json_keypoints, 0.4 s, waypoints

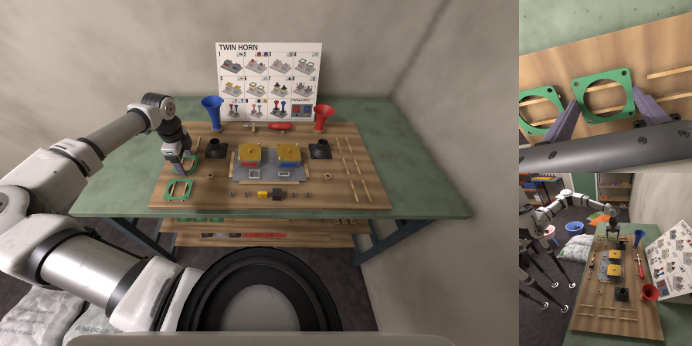R 697 263 898, 0 -1 -100, 100 0 0, 80. Base. Head 0 52. Camera 245 0 1423, 61 0 -79, 0 -100 0
{"arm": {"points": [697.1, 263.4, 1017.7, 647.7, 262.7, 897.5, 747.3, 262.4, 897.9]}, "base": [0.0, 0.0, 0.000], "head": [0.001, 0.914]}

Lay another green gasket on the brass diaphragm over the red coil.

{"arm": {"points": [699.3, 238.9, 1071.2, 651.4, 238.4, 951.0, 747.9, 238.1, 951.3]}}
